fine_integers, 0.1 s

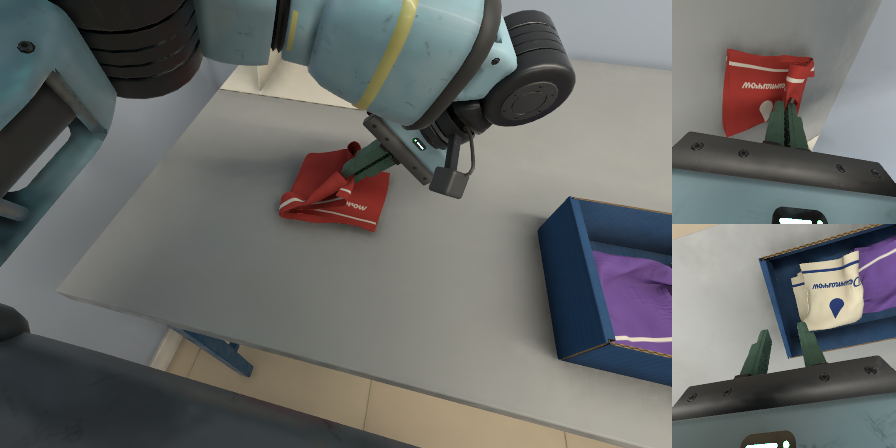R 446 -486 138, 1 1 -100, 0 100 1, 35. L 524 66 62, -2 67 -74, 1 74 67, 3. Base. Head 14 55. Camera 229 18 363, 56 14 -82, 24 -97 0
44610,-48635,13834,-30,31346,126,3536,52450,6584,6186,-54,-29123,-11263,315,0,0,0,2457,9614

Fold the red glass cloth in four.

44615,-48636,13830,-30,31344,135,3536,52466,5291,4955,-3,-29052,-11490,90,3,-6,-3,2461,9613
